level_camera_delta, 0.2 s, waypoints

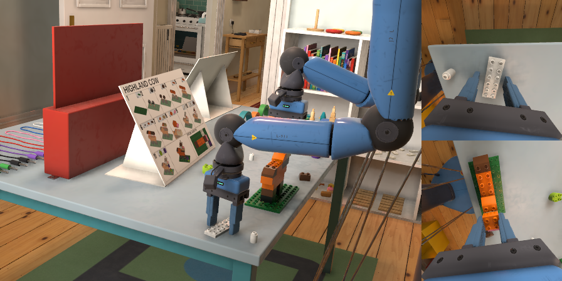R 228 377 1290, -1 100 0, -91 0 42, 31. L 64 506 1035, 0 100 0, -80 0 60, 52. Base. Camera 520, 2 29 96, 100 -7 0

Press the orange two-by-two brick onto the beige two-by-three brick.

R501509501500500499469 L499500500500500500500 B500500500
